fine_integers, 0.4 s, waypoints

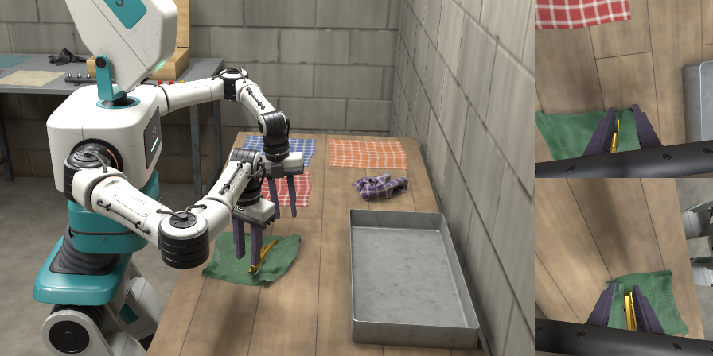R 376 -132 85, 1 14 -99, -82 56 7, 34. L 470 114 75, 14 -2 -99, 99 -9 14, 34. Base. Camera 432 -1441 876, -1 91 -41, 100 1 0
37623,-13210,8484,-14204,27111,1820,3382,46955,11378,7531,22402,20396,1402,3386,0,0,0

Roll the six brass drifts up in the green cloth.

38265,-12067,7223,-18109,25209,819,3382,47403,10275,6078,22026,20076,2066,3386,-39,-2,2
